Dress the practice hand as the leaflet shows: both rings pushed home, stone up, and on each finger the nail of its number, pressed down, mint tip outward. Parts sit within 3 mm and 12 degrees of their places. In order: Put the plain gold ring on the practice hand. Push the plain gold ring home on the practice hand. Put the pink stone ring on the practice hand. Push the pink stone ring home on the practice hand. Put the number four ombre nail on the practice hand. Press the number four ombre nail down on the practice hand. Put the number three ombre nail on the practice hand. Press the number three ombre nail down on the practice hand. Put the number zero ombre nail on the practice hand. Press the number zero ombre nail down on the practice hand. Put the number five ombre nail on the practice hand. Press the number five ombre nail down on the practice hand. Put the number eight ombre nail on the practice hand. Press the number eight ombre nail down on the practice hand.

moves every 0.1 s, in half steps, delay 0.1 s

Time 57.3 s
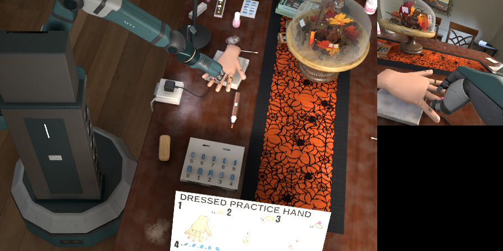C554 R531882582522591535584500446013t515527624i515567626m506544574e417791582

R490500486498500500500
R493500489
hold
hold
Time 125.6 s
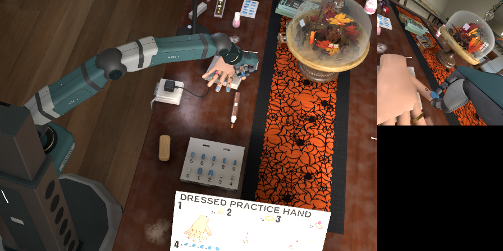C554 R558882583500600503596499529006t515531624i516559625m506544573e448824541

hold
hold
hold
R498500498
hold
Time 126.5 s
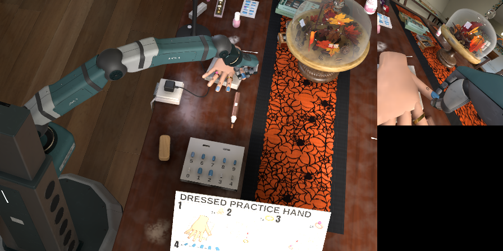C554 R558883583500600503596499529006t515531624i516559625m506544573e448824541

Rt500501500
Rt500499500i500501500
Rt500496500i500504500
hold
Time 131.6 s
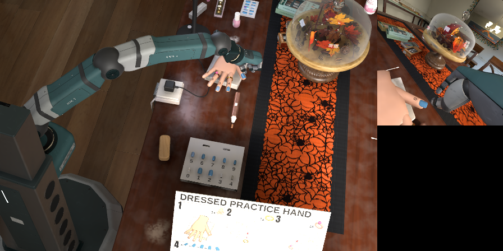C554 R563873579508597521599491505007t515531625i516563625m507544574e446819537

R518500472525528495500
R520500471525526495500
R520502471525526493500
R518502472525524493500
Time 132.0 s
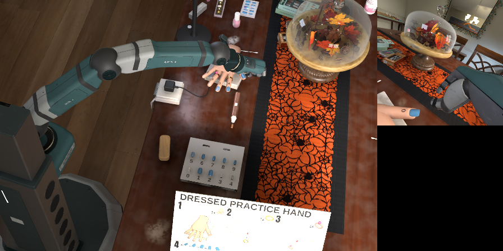C554 R567873574516592535598489486007t515531625i516563625m507544574e445817534

R516500470525524493500
R518502470527524494500
R518502470527524494500
R518504470527524492500
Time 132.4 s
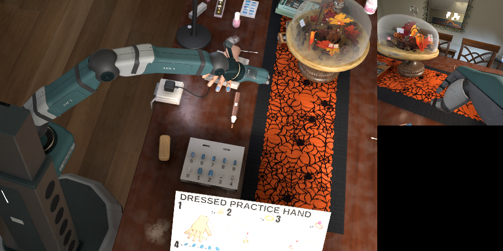C554 R571873569528583548593489466007t515531625i516563625m507544574e444815531

R517504468527522492500
R516504470529522494500
R516502470529522492500
R516504470527520492500
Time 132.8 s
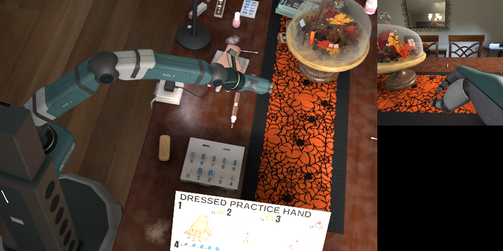C554 R575873562543568560584494447007t515531625i516563625m507544574e445815529

R514502472525518493500
R514504476523514495500
R511502479519512495500
R508502483517510494500
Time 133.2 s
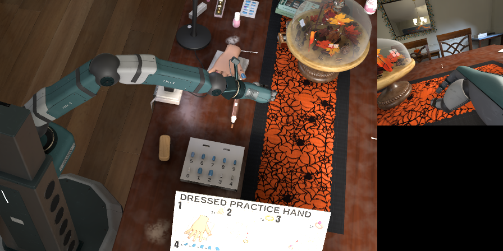C554 R578873558551556565578500438007t515531625i516563625m507544574e446816527

R506502487513508496500
R503500492506504499500
hold
hold
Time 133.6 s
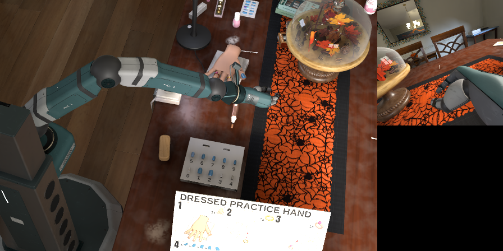C554 R580873556556550566575503434007t515531625i516563625m507544574e446817527

R500500500
hold
B496500502
R500500500 B489500505
B481500508
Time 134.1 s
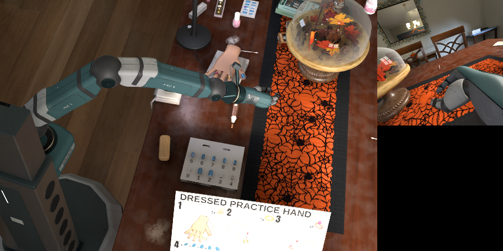C554 R579874555555551566576503435007t515531625i516563625m507544574e446817525

B474500512
B466500515
B459499518
B452499521
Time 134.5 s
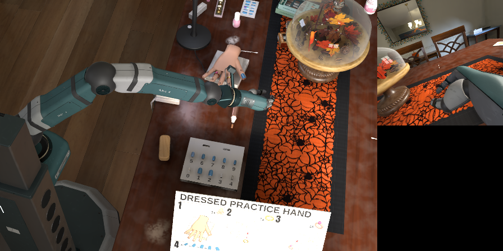C554 R572873551552550569579503438007t515531625i516563625m507544574e440817515

R500500502 B447499523
B442499525
B438498529
B433498531
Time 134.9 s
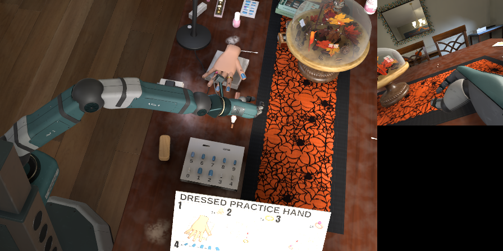C554 R561874543547550573583503445007t515531625i516563625m507544574e432817497

B430498530
B429498530
B428498532
B428498532
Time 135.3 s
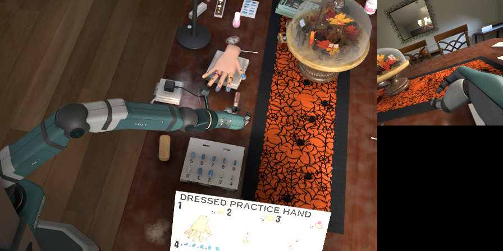C554 R548874531540550577588503453007t515531625i516563625m507544574e424817473

B428498532
R500500502 B430498532
B432498531
B436498528
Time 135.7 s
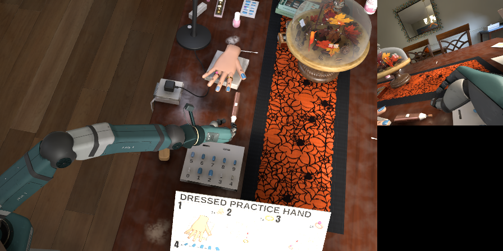C554 R537873519533550580592503460007t515531625i516563625m507544574e419817448

R500500500 B440498526
B445498524
B450499521
B456499518
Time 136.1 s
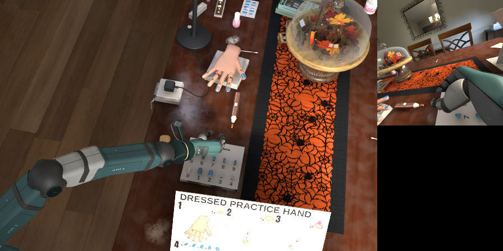C554 R528873506526550582595503468007t515531625i516563625m507544574e416817429

R502500498 B463499516
R500500500 B470499514
B478499509
B485499505
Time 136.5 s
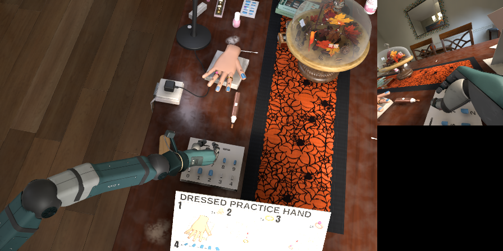C554 R523873500522550583596503472007t515531625i516563625m507544574e415817417

B493499502
hold
hold
hold
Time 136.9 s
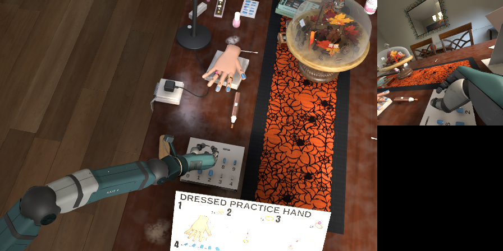C554 R523873498522550583596503472007t515531625i516563625m507544574e415817416

hold
R503518490 B500500500
R508536483500502500500
R508548485
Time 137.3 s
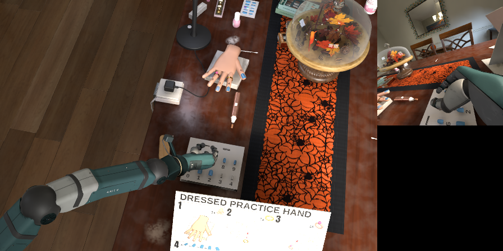C554 R524877496523551583596503471007t515531625i516563625m507544574e416818416

R503552494
R500548498
R500540498
R500520498500500500500
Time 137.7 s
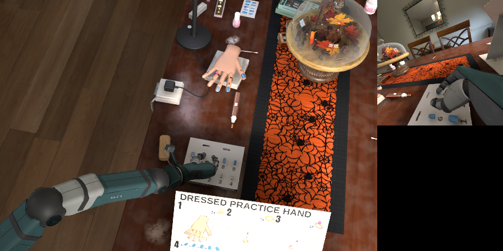C554 R525887496524551583596503471007t515531625i516563625m507544574e418821417

R500506498
hold
hold
R484506516500498500500
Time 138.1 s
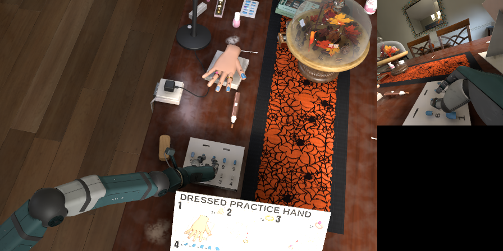C554 R524888496523551583596503471007t515531625i516563625m507544574e419822417

R466514530502494500500
R456516538502492500500
R455518536502492500500
R461520531502494498500
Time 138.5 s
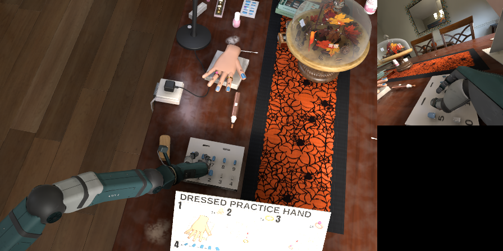C554 R516891502520550585597503476007t515531625i516563625m507544574e416821420

R470526524502496498500
R484526514502498500500
R493522507
R497512504
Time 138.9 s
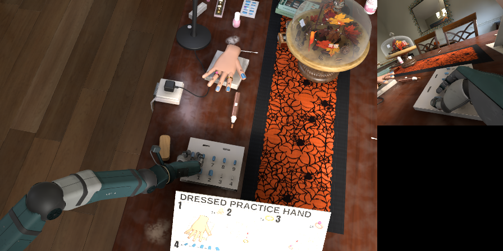C554 R512896506518548586597503478007t515531625i516563625m507544574e416823422

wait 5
R500502500t500499500
hold
hold
Ri499501500
R500500500t500505500i500496500
hold
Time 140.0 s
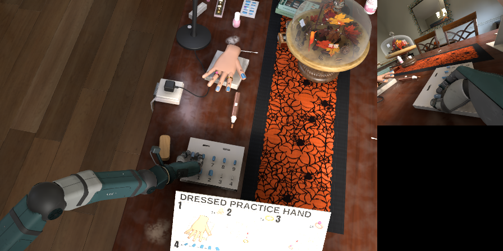C554 R512897506518548586597503478007t515531624i515563625m507544574e416824422

Rt500505500i500495500
Ri501495500
Rt500500499i501495500
Rt500502499i500499499
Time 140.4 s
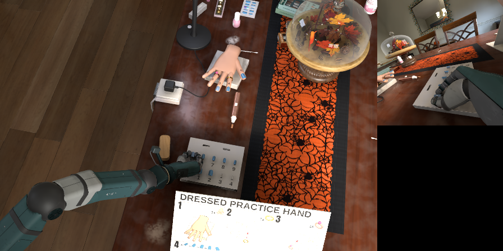C554 R512897506518548586597503478002t515534625i516558626m507544574e416823422

Rm500500499
hold
hold
Ri500499500
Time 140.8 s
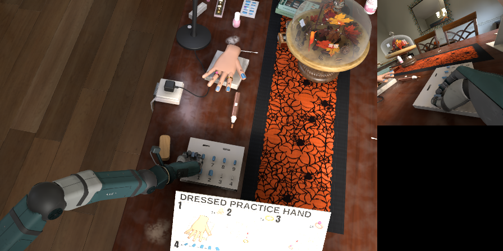C554 R512897506518548586597503478002t515534624i516558625m507544573e416824422

hold
R500502500
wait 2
R500500500
R500498500
R500496500
hold
R500494500m500500499
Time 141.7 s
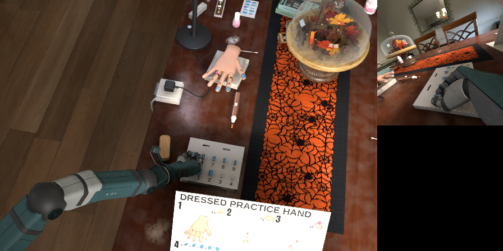C554 R512896506518548586597503478002t515534624i516559625m507544573e416823422

R498492500
R498490500
R500490500
hold
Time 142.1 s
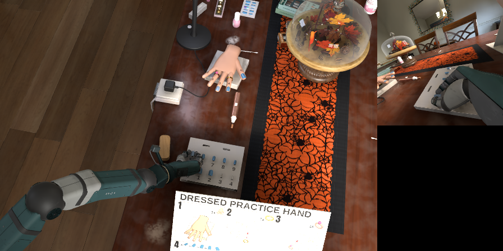C554 R512894506518548586597503478002t515534624i516559625m507544572e416822422

hold
hold
R500490500
R500480500
R500472500
